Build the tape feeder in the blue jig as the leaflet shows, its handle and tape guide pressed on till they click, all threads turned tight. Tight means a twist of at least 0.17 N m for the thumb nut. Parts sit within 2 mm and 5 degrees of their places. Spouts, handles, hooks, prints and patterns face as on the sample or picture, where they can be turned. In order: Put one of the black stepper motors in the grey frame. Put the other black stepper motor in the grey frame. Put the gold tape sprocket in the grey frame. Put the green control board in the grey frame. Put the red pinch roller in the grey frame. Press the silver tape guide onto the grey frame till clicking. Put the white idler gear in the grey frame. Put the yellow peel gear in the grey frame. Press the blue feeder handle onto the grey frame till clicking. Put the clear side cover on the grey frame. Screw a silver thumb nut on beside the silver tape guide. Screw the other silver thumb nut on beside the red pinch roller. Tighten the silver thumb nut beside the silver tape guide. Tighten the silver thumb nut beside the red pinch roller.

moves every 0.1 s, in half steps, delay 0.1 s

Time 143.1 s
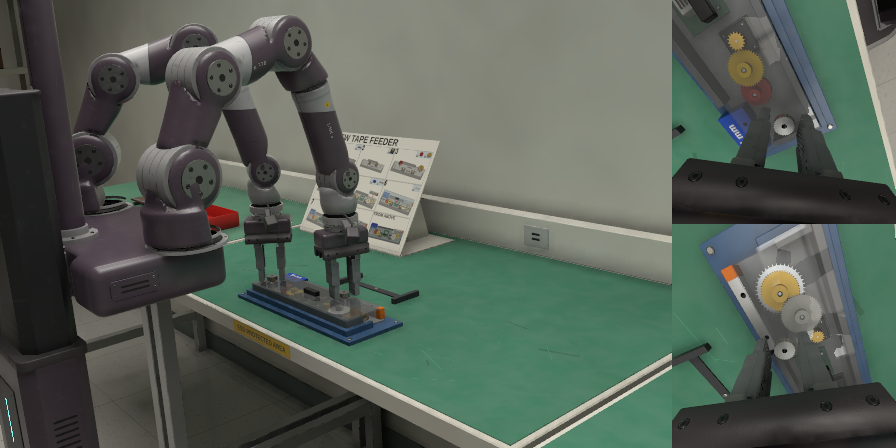C514 R497622593500600500414500449031e475501573 L460621625500600500400500490031e432501621

R499498498500390500500 L498498501502386499500
R499498498500394500500 L497498499502390499500
R497498499502414499500 L499498498500410500500
R498498501502436499500 L499498498500434500500
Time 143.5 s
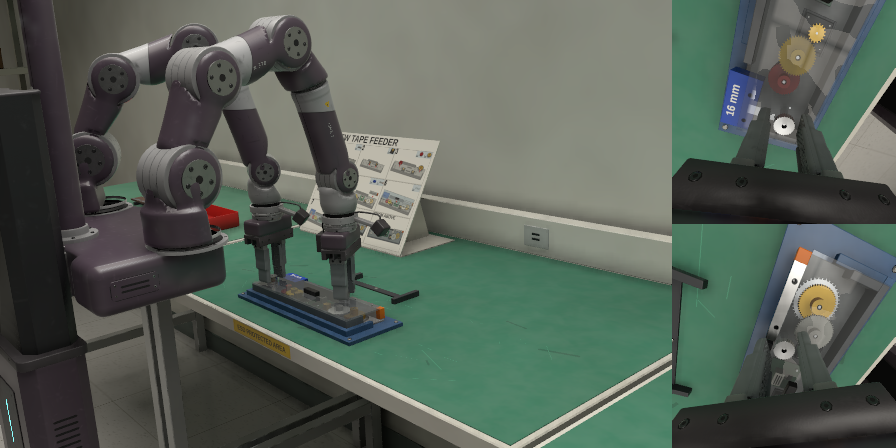C514 R497622593500600500466500406031e475501573 L460621626500600500431500428031e432501621

R498498501500466500500 L498498501500464500500
R499498498500488500500
hold
R497500499500500500469 L499500498500500500469
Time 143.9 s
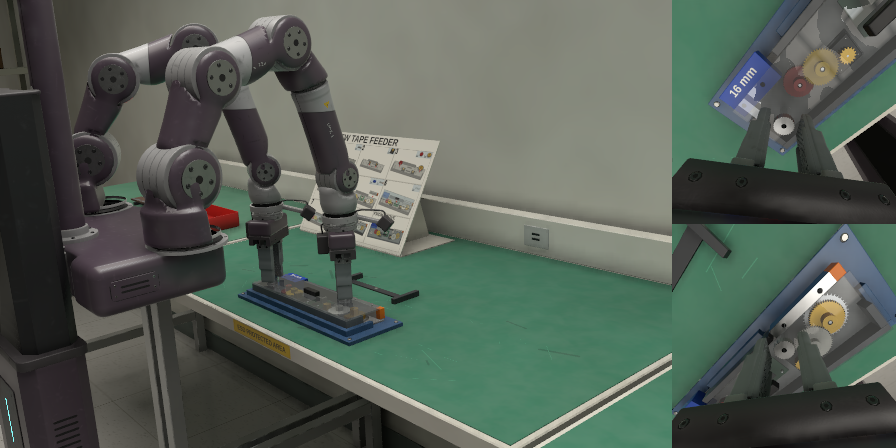C514 R497622593500600500504500400031e475501573 L460621626500600500465500406031e432501621

hold
L497500499
hold
hold
hold
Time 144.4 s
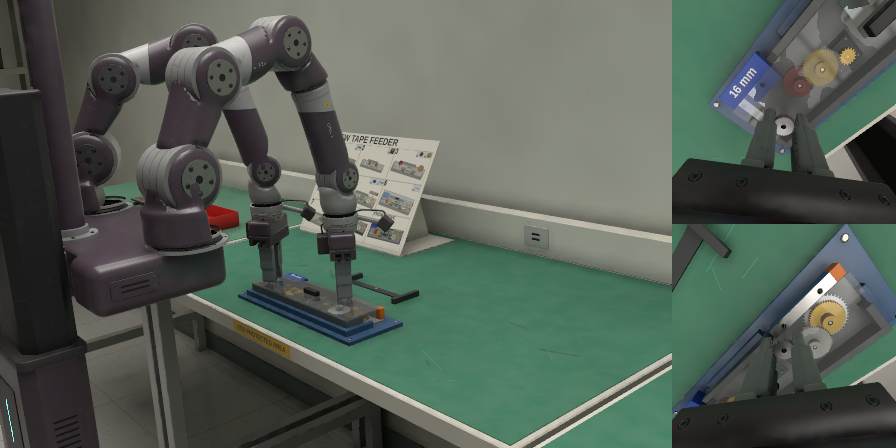C514 R497622593500600500504500400021e475501573 L460621625500600500466500406021e432501621

R497500499500544500500 L497500499500546500500
R497500499500588500500 L497500499500592500500
R497500499500610500500 L497500499500612500500
R497500499500610500500 L497500499500612500500
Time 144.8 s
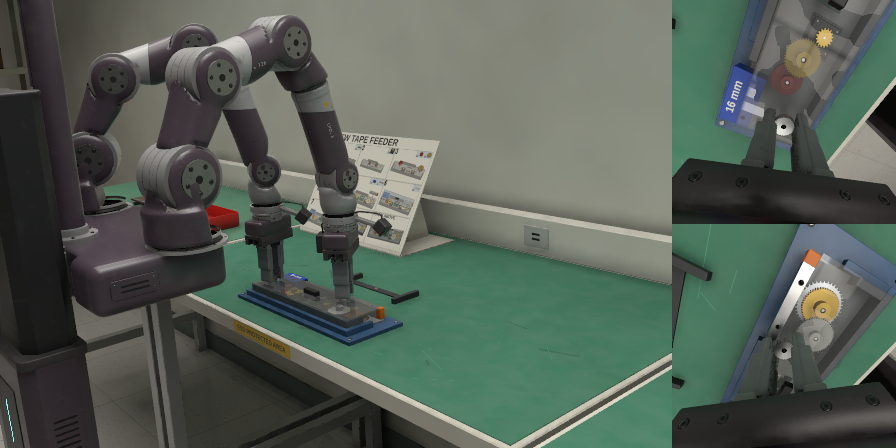C514 R497622593500600500465500406020e475501573 L460621625500600500430500428021e432501621

R498500501498610501500 L498500501500612500500
R498500501498610501500 L500500500500614500500
R498500501500610500500 L500500500498614501500
R498500501500610500500 L500500500498612501500
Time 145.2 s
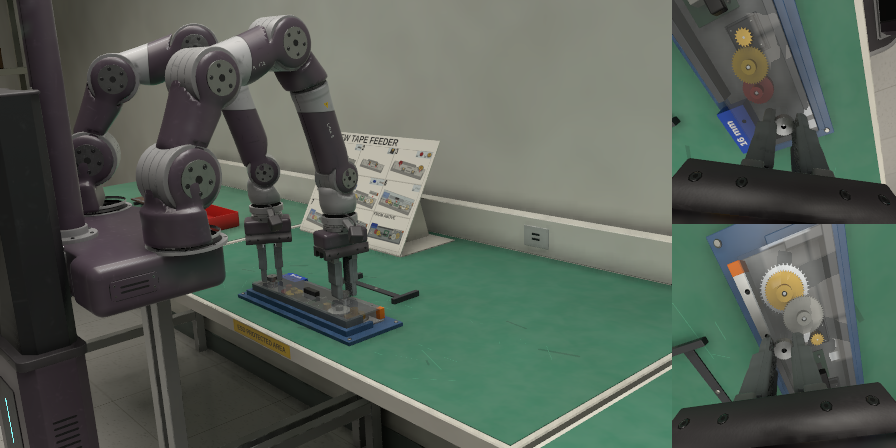C514 R497622593500600500413500451020e475501574 L459621625500600501400500491021e432501620

R500500500500610500500 L500500500498612501500
R500500500500608500500 L500500500499612498500
R500500500500610500500 L502500499499614498500
R501500502500610500500 L502500499500614500500
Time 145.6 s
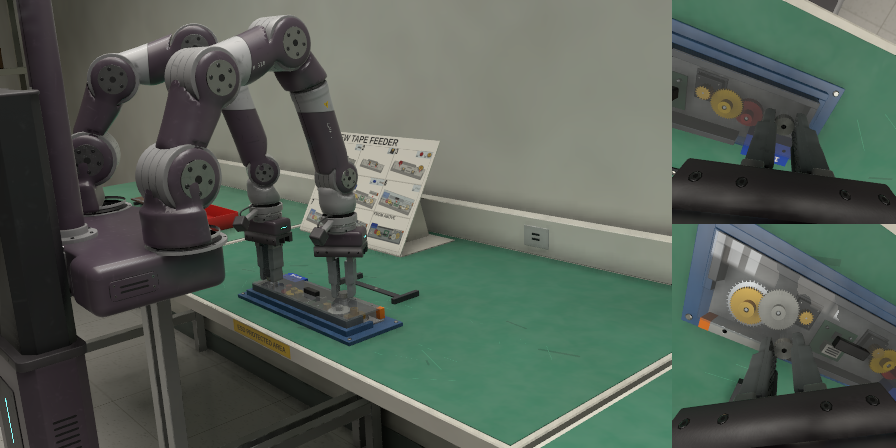C514 R496622593500600500407500536020e475501574 L459621625500600500432500574021e432501621

R501500502500610500500 L502500499500612500500
R501500502502610499500 L502500499498612501500
R500500500502610499500 L502500499498614501500
R502500499502610499500 L502500499499614498500
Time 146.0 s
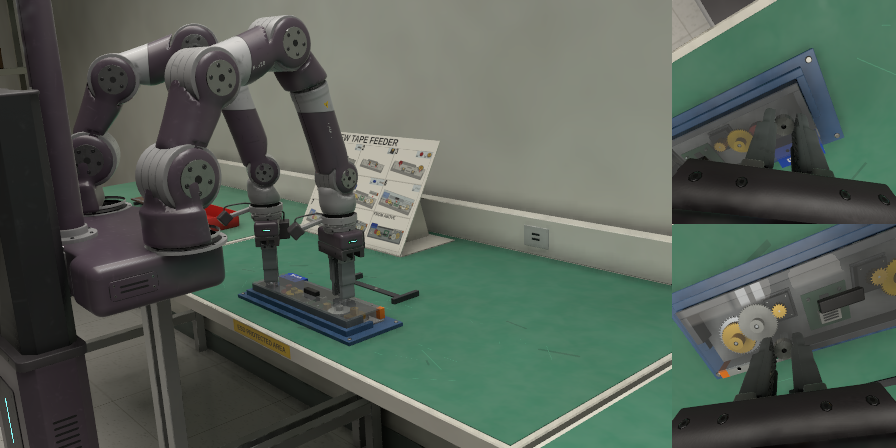C514 R496622593500600500461500592020e476501574 L459621626499600500507500600021e432501621

R502500499500610500500 L503498497499614498500
R502500499500610500500 L503498497499612498500
R502498499500608500500 L503498497498612501500
R502498499500610500500 L501498497498612501500
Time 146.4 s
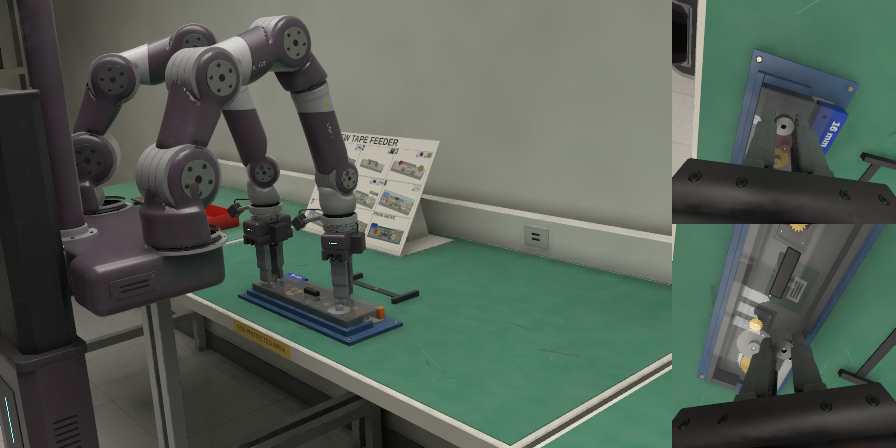C514 R496622593499600500538500592020e476501574 L459621626500600500578500563021e432501621

R502498499499610498500 L500498496497612499500
R501498497499610498500 L500498496499612498500
R501498497500608500500 L500498496500614500500
R501498497500610500500 L500498496500614500500
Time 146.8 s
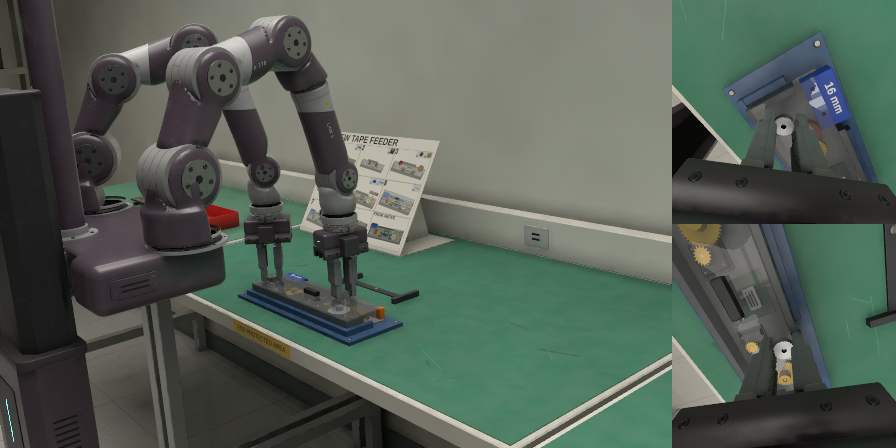C514 R496622593500600500593500538020e476501574 L459621626500600500599500487021e432501621

R501498497500610500500 L500498496498612501500
R501498497500606500500 L498498496498608501500
R501498497500586500500 L498498496498590501500
R498498496500556500511 L498498496500560500510
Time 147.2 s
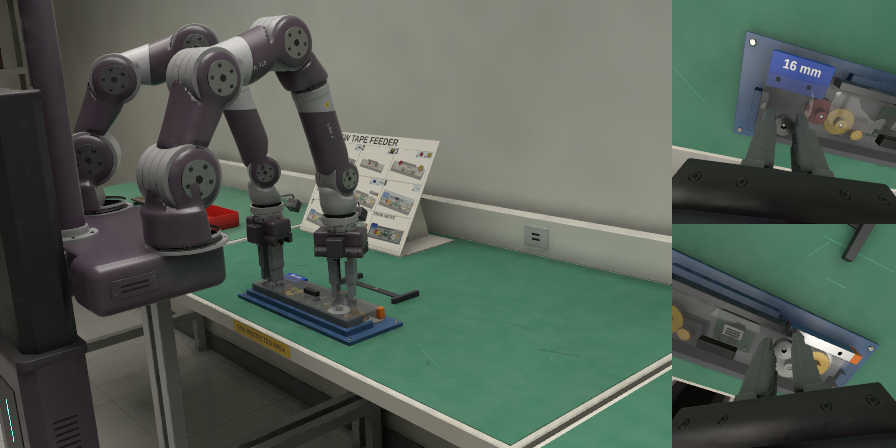C514 R497622593500600500593500463020e476501573 L460621626500600500560501420021e432501621

R498498496500492500500 L498498496500490500500
R499498498500430500500 L499498498500424500500
R500498500499398498500 L497498499500392500500
R498500501499390498500 L498500501500386500500
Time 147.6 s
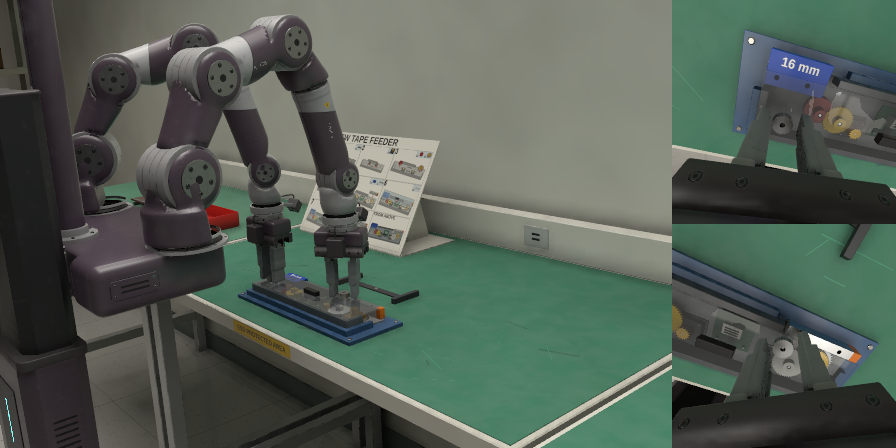C514 R497622593500600500598500480031e476501573 L460621625500600500574501433031e432501620

R497498499500390500500 L498500501500388500500
R497498499500392500500 L497498499502388499500
R499498498500392500500 L499498498502386499500
R497498499500392500500 L499498498502386499500
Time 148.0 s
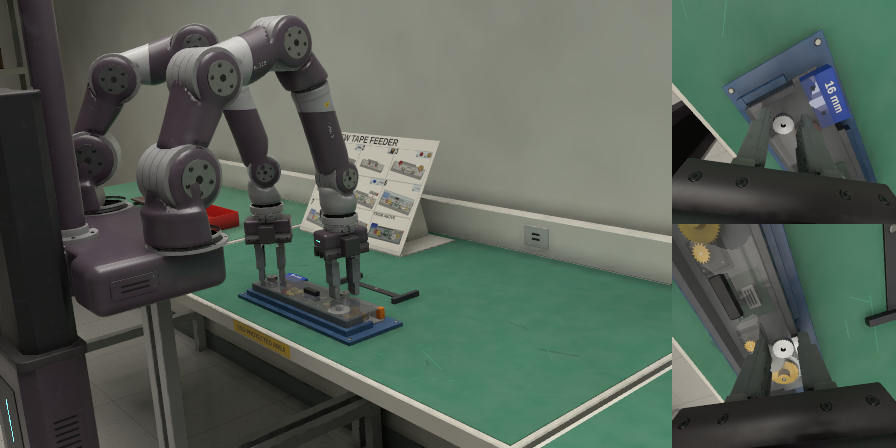C514 R497622593500600500583500556031e476501573 L460621625500600500600500508031e432501621

R498498501500390500500 L498498501500386500500
R498500501500390500500 L498498501500388500500
R499500498500392500500 L497500499500386500500
R499498498500392500500 L499500498500386500500
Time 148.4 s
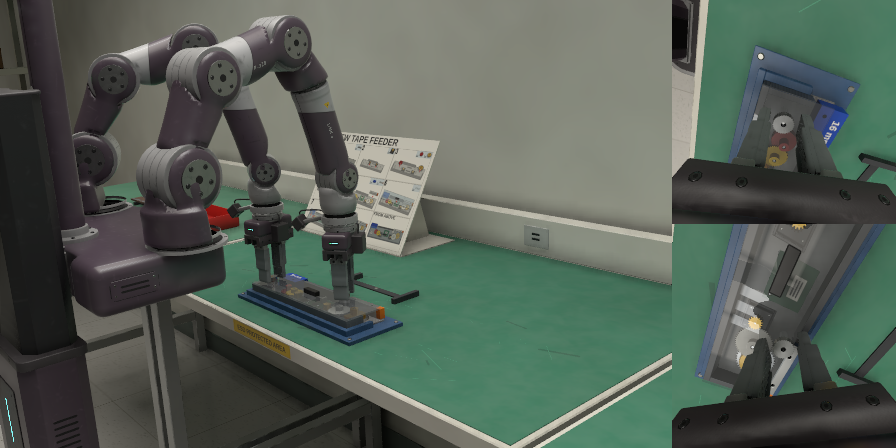C514 R497622593500600500519500598031e476501574 L460621626500600500562500579031e432501621

R497498499500390500500 L499498498500386500500
R497498499500392500500 L497498499502388499500
R497498499500392500500 L497498499502386499500
R499498498500390500500 L497498499500386500500
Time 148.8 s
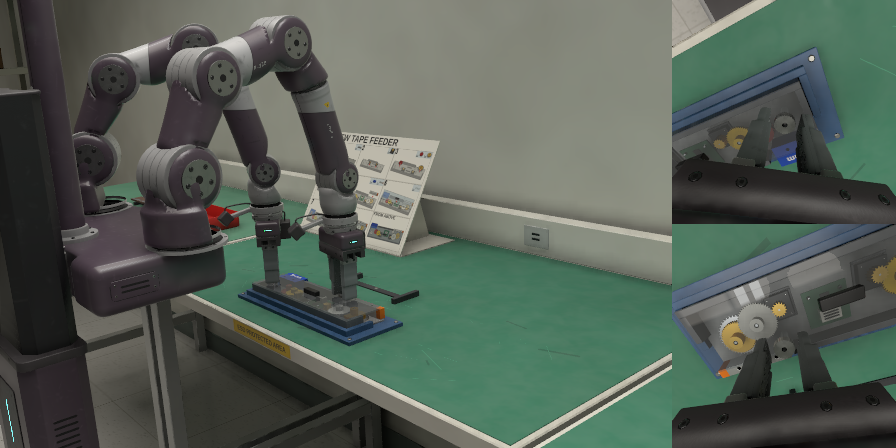C514 R497622593500600500452500588031e476501574 L460621625500600500494500600031e432501621

R500498500500392500500 L498498501500386500500
R498498501500392500500 L500498500500386500500
R497498499500392500500 L499498498500388500500
R497498499502392499500 L497500499500388500500
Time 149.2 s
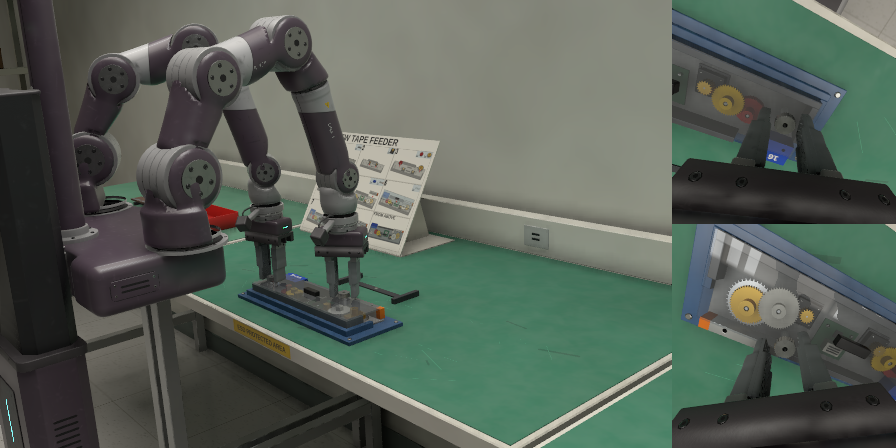C514 R497622593500600500402500518031e476501574 L460621625500600500416500555031e432501621

R497498499502390499500 L497500499502386499500
R497498499500390500500 L498498501502386499500
R500498500499392498500 L499498498500386500500
R500500500499392498500 L497498499500386500500
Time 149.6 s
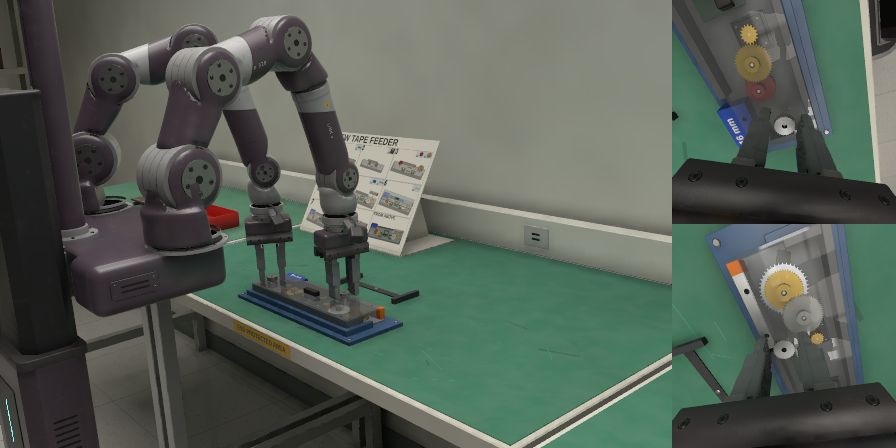C514 R497622593500600500418500443031e476501573 L460621625500600500403500476031e432501620

R497500499500392500500 L498498501502388499500
R497498499500394500500 L498498501502390499500
R499498498502412499500 L499498498500410500500
R497498499502436499500 L499498498500434500500
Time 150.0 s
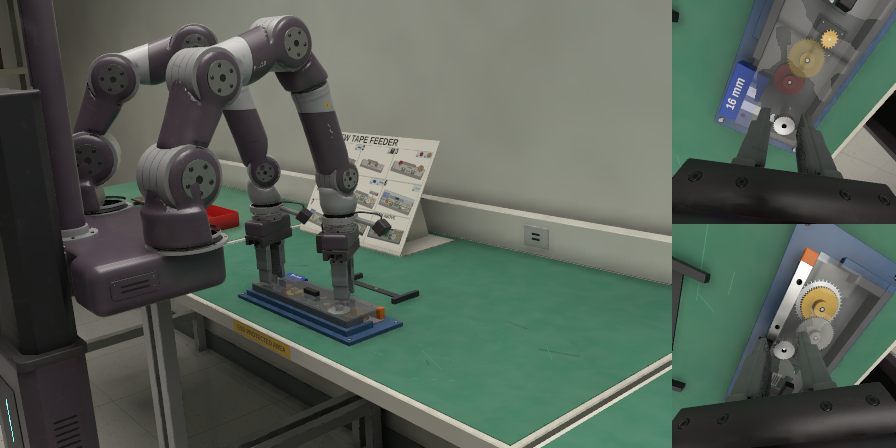C514 R497622593500600500472500404031e476501574 L460621626500600500442500419031e432501621

R497498499500466500500 L499500498500464500500
L497500499
L498498501500498500500
R498498501500500500469 L498498501502500499469
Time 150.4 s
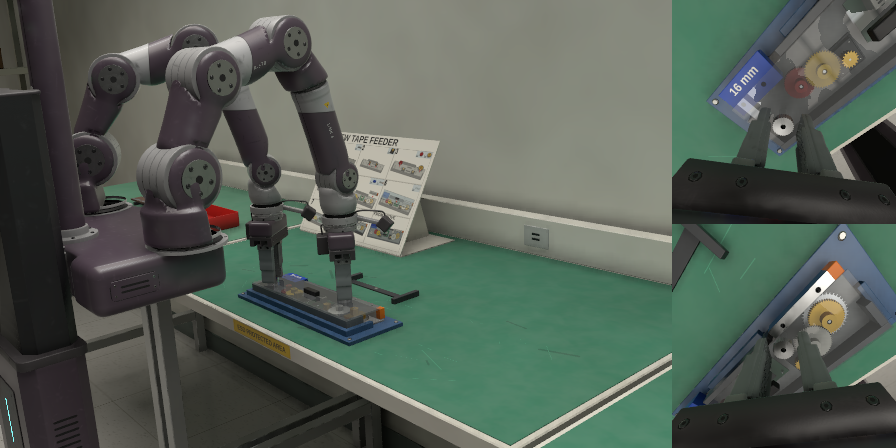C514 R497622593500600500502500400031e475501573 L460622625500600500470500405031e432501621

hold
R499500498 L497500499
hold
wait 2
L497500499500544500500
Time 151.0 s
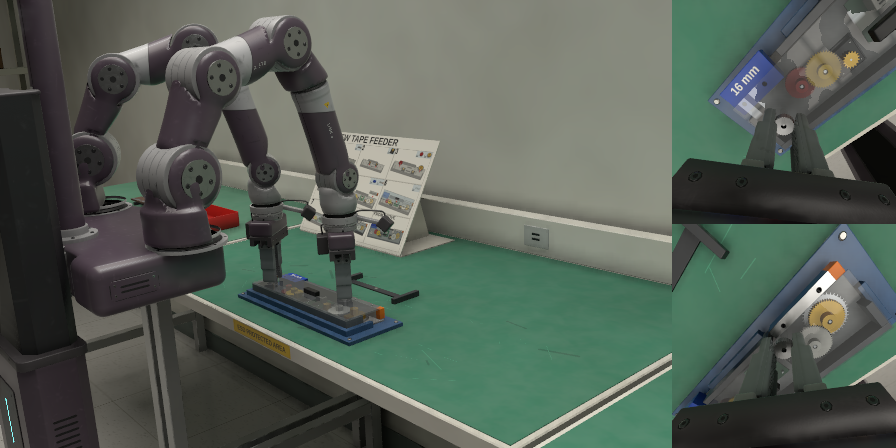C514 R497622593500600500502500400021e476501573 L460621626500600500470500405021e432501620

R499500498500508500500 L497500499500588500500
R499500498500546500500 L497500499498608501500
R499500498500588500500 L497500499498608501500
R499500498500612500500 L497500499498610501500
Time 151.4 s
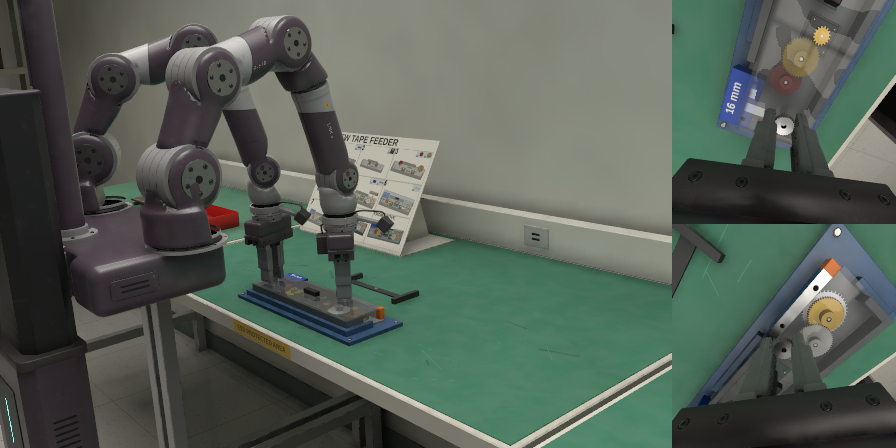C514 R497622593500600500497500400021e476501574 L460621625500600500435500424021e432501620

R500500500500616500500 L497500499500610500500
R500500500500616500500 L498500501500610500500
R500500500500614500500 L500500500500608500500
R500500500500614500500 L500500500498608501500
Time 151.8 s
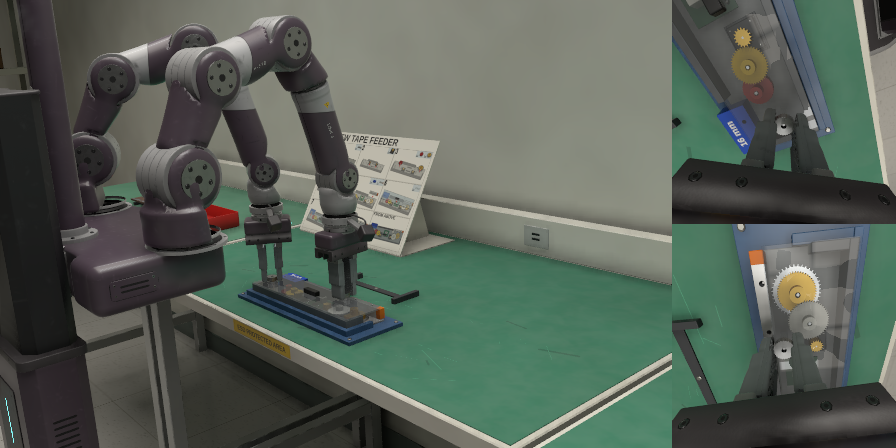C514 R497622593500600500420500439021e476501573 L459621625500600500400500503021e432501620

R500500500500616500500 L500500500498610501500
R500500500500616500500 L500500500500608500500
R500500500500616500500 L500500500500608500500
R500500500500614500500 L502500499500608500500
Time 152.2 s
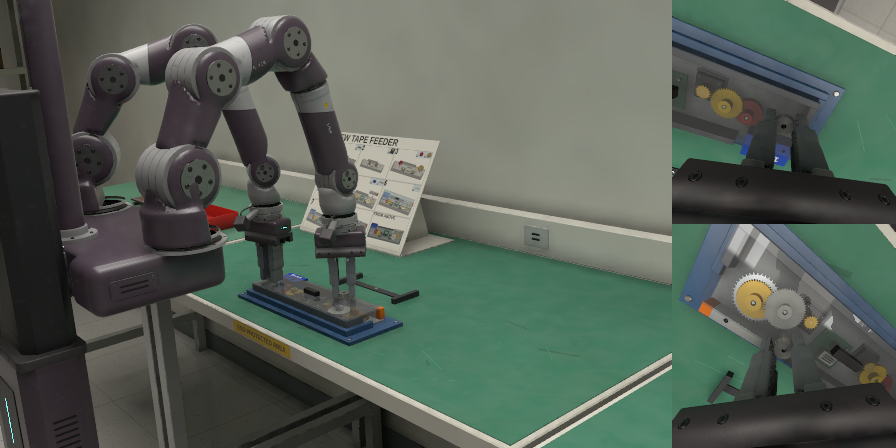C514 R497622593500600500402500518021e476501573 L459621625500600500431500573021e432501621

R500500500500614500500 L502500499499610498500
R500500500500614500500 L502500499499610498500
R500500500500614500500 L501500497500610500500
R500500500500616500500 L501500497500610500500
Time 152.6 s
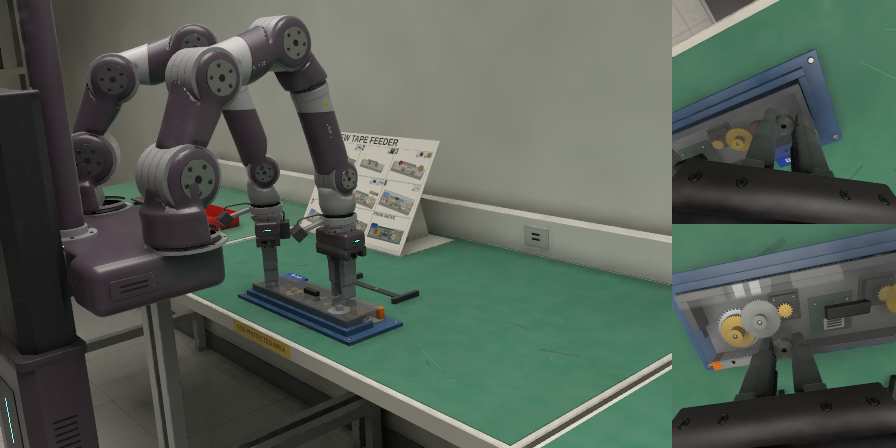C514 R496622593500600500438500579021e476501574 L459621626500600500493500600021e432501621

R502500499500610500500 L501500497498604501500
R502498499500588500500 L501500497497584499500
R502498499500566500500 L501500497497564499500
R502498499500554500500 L501500497500554500500
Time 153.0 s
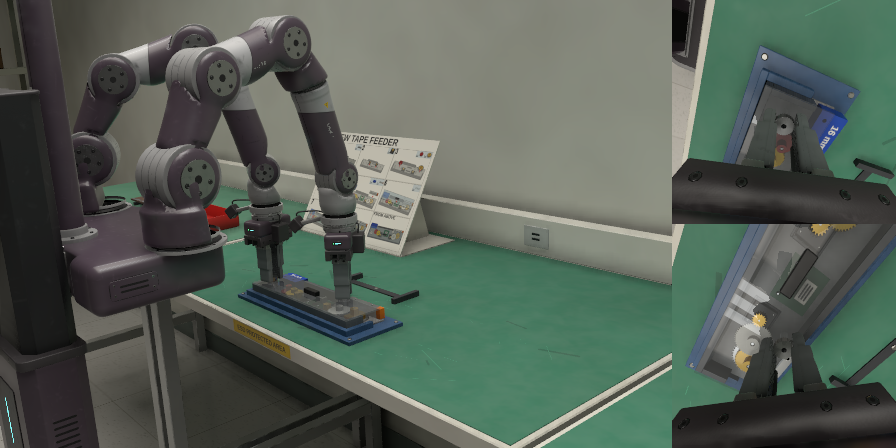C514 R496622593500600500520500598021e476501574 L459621626500600500568500573021e432501621

R502498499500550500500 L500500496500552500500
R502498499499550498500 L500500496500550500500
R502498499499548498500 L500500496500550500500
R502498499502550499500 L500500496500550500500
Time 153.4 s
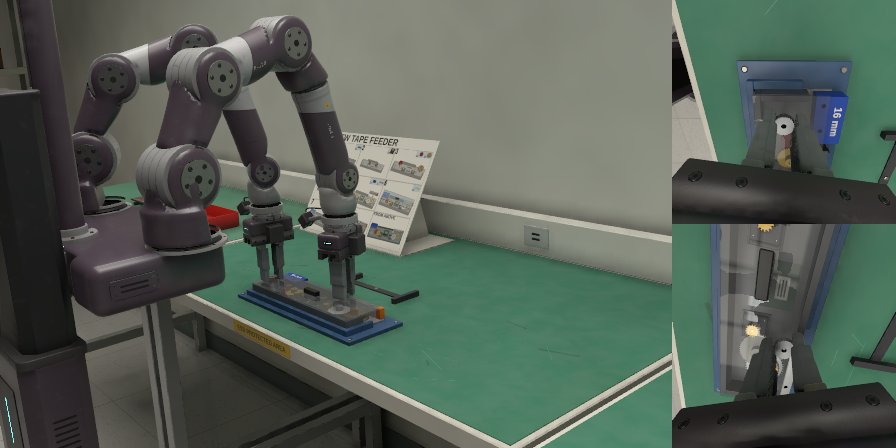C514 R496622593500600500555501584021e476501574 L459622626500600500591500542020e432501621

R502498499502548499500 L500500496498548501500
R502498499500538500500 L500500496498538501500
R500498500500524500500 L500500496500526500500
R500498500500518500500 L500500496500518500500
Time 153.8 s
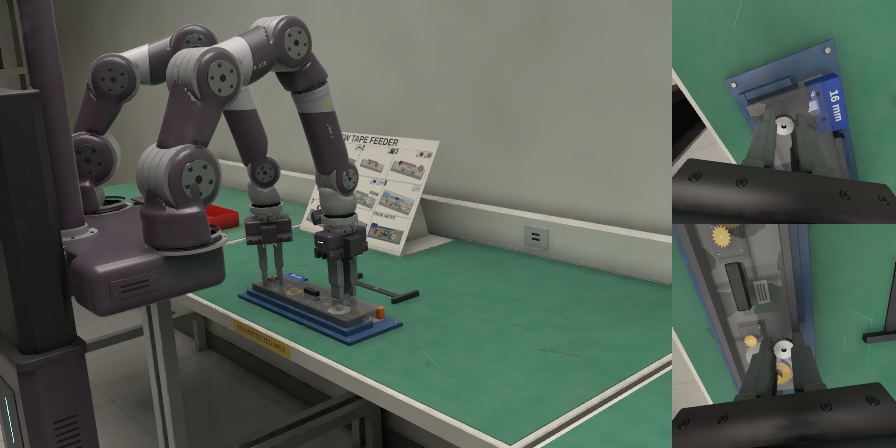C514 R497622593499600500578500562021e476501574 L459622626500600500599500511020e432501621

R500498500501518497500 L500500496498518501500
R499498498500496500500 L499498498500498500500
hold
hold
